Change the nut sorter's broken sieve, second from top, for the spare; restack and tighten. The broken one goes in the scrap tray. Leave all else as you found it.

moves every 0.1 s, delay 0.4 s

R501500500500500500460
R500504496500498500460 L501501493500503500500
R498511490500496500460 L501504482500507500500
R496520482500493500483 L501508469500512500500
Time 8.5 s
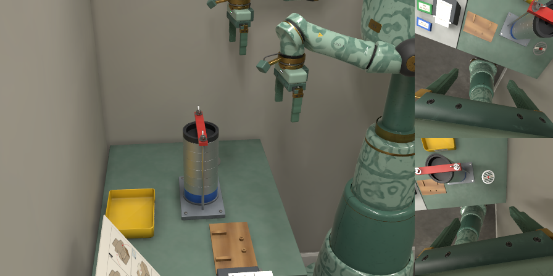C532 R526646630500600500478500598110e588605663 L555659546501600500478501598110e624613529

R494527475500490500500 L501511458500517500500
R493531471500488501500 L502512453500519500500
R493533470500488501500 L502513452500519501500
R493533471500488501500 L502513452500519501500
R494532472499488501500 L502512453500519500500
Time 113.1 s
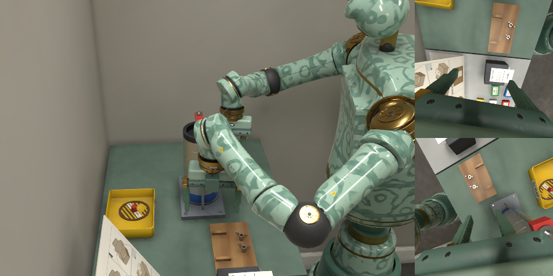C532 R519709551501599483401504516050e553675620 L503698488500600500600500496110e549663436

R507542467505507500500
R510542466505507501500
R512540465505507501500
R513536466504507501500
R513528472503506501500
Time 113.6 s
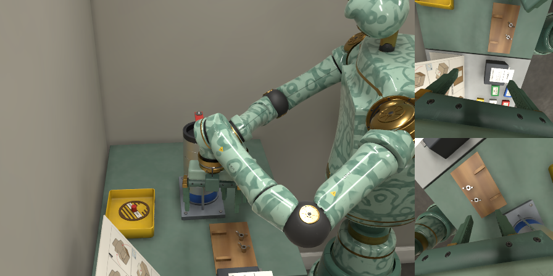C532 R522733534501600492404504528050e557684601 L503698488500600500600500496110e549663436

R511520480502504501500
R506510490501502501500
hold
R500500500
hold
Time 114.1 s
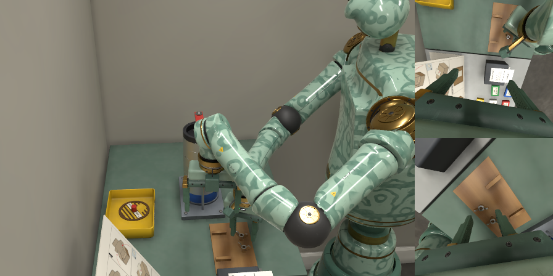C532 R528750518500600500408500539050e563687582 L503698488500600500600500496110e549663436

hold
R499506501
R499513501
R499516501
R499513501
R499508501
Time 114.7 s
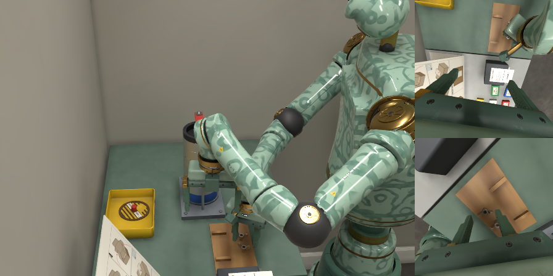C532 R529751517500600500408500539050e563687580 L503698488500600500600500496110e549663436

hold
hold
R500499500500499500460
R500499500500500500460
R500499500500500500460
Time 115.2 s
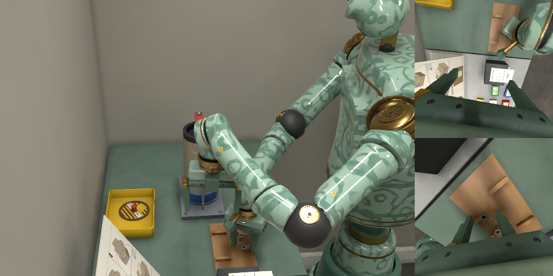C532 R528757518500600500408500539050e564688579 L503698488500600500600500496110e549663436

R501499500500500500490
R501499500500500500490
R500500500500500500490
R500500500
hold
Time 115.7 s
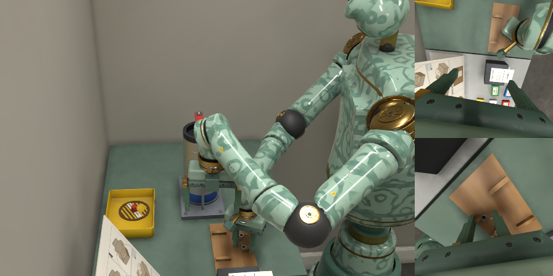C532 R528757518500600500408500539037e564688579 L503698488500600500600500496110e549663436

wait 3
R499487502
R497473504500499500500
R493461510500498500500
R489454516500497500500
R485451520501496500500
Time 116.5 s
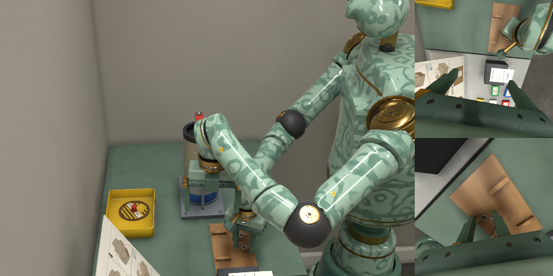C532 R528757518500600500408500539037e564688579 L503698488500600500600500496110e549663436

R484450521501496499500
R484451522501496499500
R484452523500496500500
R483452525500496500500
R483452526501496499500
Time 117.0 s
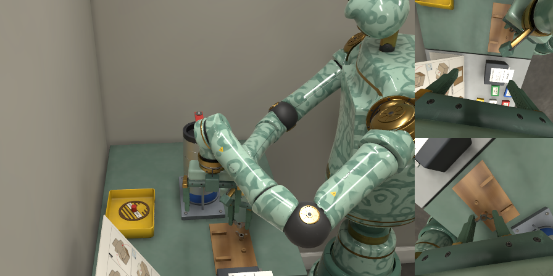C532 R523737524499600500406499535037e558684587 L503698488500600500600500496110e549663436

R482453526501496499500
R482454527500496500500
R482456530500496500500
R481458532500496500500
R479463535501497500500
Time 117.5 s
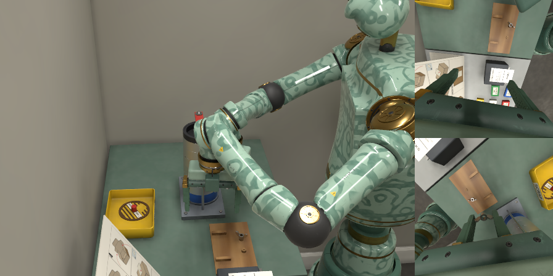C532 R514709538500600500404500527037e548668600 L503698488500600500600500496110e549663436

R479469536501497500500e496472522
R481479531500497499500
R485488524500498500500
R492496513
hold
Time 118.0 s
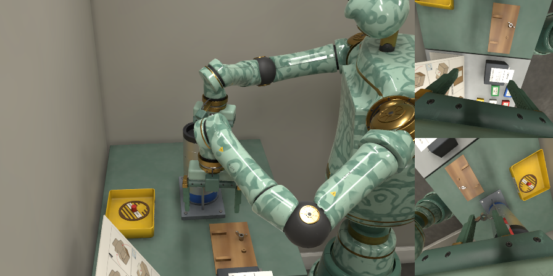C532 R503688555499600500402499521037e543652612 L503698488500600500600500496110e549663436

hold
hold
R501507501
R501514501
R500514501
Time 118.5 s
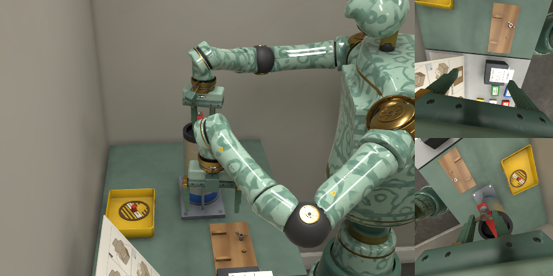C532 R498683563500600500402500518037e543650615 L503698488500600500600500496110e549663436

R500510501500503500500
R501505500500522500500
R501502500500543500500e499492504
R501500500499554500500
R501500500499556500500
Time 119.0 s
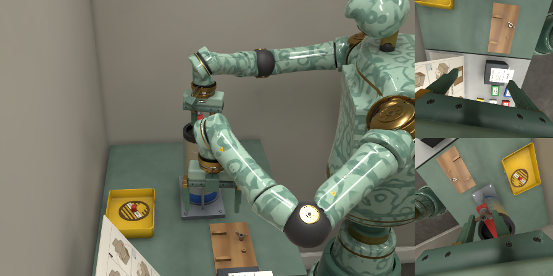C532 R498688563500600500402500519037e544654615 L503698488500600500600500496110e549663436

R501500500499556500500
R501500500500556500500e499486503
R501500500500556499500
R501500500499556500500
R501500500499556500500
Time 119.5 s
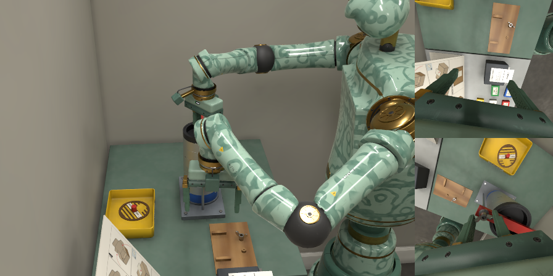C532 R498689563499600500447500585037e543647618 L503698488500600500600500496110e549663436

R501500500499552500515
R501500501499533500500e500494502
R501500501500513500500
R500499500
hold
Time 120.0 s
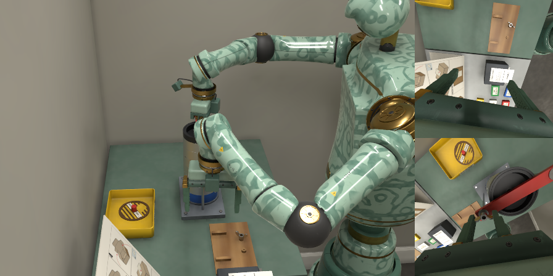C532 R498689563500600501544500590037e543639619 L503698488500600500600500496110e549663436

hold
hold
R493499505
R486498508
R484498501
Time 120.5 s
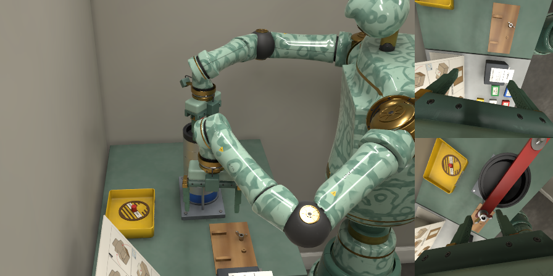C532 R498690563500600501562499579052e543639619 L503698488500600500600500496110e549663436

R489499491500498500500
R507500485500492501500
R524500483500486501500
R525500479500483500500
R516500474500483500500
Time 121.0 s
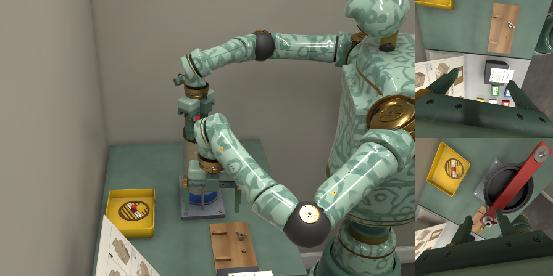C532 R492689564501600500561499579052e542639615 L503698488500600500600500496110e549663436

R498500476500483500500
R484500484500482499500
R477499498500482500500
R479499511499482500500
R490500520499483501500
